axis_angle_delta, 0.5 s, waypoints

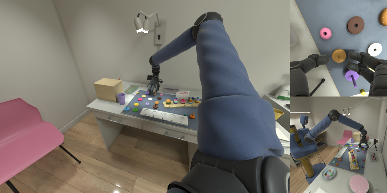R 792 -692 30, 0 1 -100, -21 98 1, 46, tips 0 -35 159, 15 34 160, -15 34 160. Base. Head -37 31. Camera 127 -62 535, 68 -52 -52, -60 -80 0

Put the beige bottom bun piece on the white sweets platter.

position: 0.0 0.0 -1.7; rotation: -0.24 -0.57 -0.78 0.2; gripper: 4.7; thumb: 0.0 0.1 0.0; index: 0.0 0.0 0.0; middle: 0.0 0.0 0.0
base: 0.0 0.0 0.0
head: 0.2 0.1
